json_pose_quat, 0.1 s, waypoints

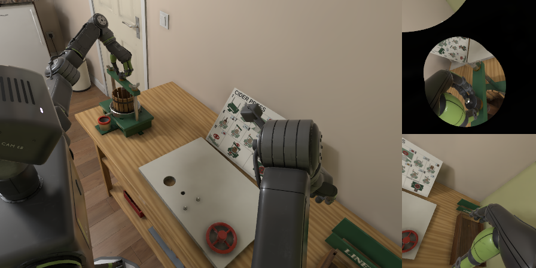R 487 -218 463, 0 0 -100, 100 0 0, 96, tips 15 -12 123, 21 106 124, 4 106 125, -13 107 122, -28 104 102. L 332 669 276, 1 0 -100, -67 74 -1, 24, tips 15 -27 124, 24 -65 125, 6 -65 125, -10 -43 56, -22 -42 51. Base. Camera 172 -366 856, 39 63 -67, 90 -42 12
{"right": {"position": [0.487, -0.218, 0.463], "rotation": [0.001, -0.707, -0.707, 0.001], "gripper": 0.096, "thumb": [0.015, -0.012, 0.123], "index": [0.021, 0.106, 0.124], "middle": [0.004, 0.106, 0.125], "ring": [-0.013, 0.107, 0.122], "little": [-0.028, 0.104, 0.102]}, "left": {"position": [0.332, 0.669, 0.276], "rotation": [0.004, -0.360, 0.933, -0.004], "gripper": 0.024, "thumb": [0.015, -0.027, 0.124], "index": [0.024, -0.065, 0.125], "middle": [0.006, -0.065, 0.125], "ring": [-0.010, -0.043, 0.056], "little": [-0.022, -0.042, 0.051]}, "base": [0.000, 0.000, 0.000]}

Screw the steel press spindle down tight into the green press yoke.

{"right": {"position": [0.487, -0.219, 0.463], "rotation": [0.001, -0.707, -0.707, 0.000]}, "left": {"rotation": [0.004, -0.366, 0.930, -0.004], "gripper": 0.011, "thumb": [0.015, -0.026, 0.124], "index": [0.024, -0.067, 0.125], "middle": [0.006, -0.066, 0.125], "ring": [-0.010, -0.044, 0.055], "little": [-0.021, -0.041, 0.052]}}
